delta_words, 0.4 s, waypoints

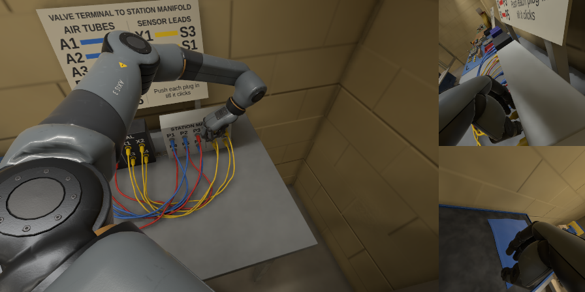R 541 333 -95, -1 100 0, 83 1 -55, 23, tips 17 27 123, 25 66 124, 6 66 125, -13 40 67. L -15 536 535, -2 100 10, 95 -1 31, 23, tips 17 -27 124, 25 -66 125, 6 -66 125, -13 -40 67. Base. Head 35 48. Camera 649, 0 74 67, 100 0 0

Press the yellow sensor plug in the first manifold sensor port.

R right 0 close 1t500500500i500500500m500501500r500500500 L left 8 up 90 near 70 tipnear 2 cw 22 tipleft 1t500500500i500499500m500500500r500500500 B500500500 E500500
